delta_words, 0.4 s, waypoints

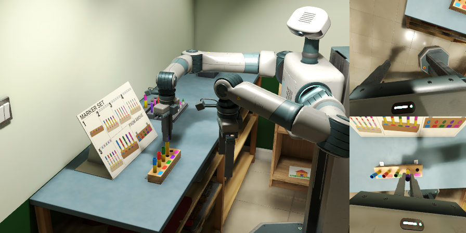R -35 908 1707, 0 100 0, 53 0 85, 15. L 159 755 1253, 0 100 0, -4 0 100, 128. Base. Camera 1836, 0 43 90, 100 0 0

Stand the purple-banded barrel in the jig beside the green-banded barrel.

R down 5 away 1 tipaway 0 close 15 L right 0 tipaway 0 B500500500
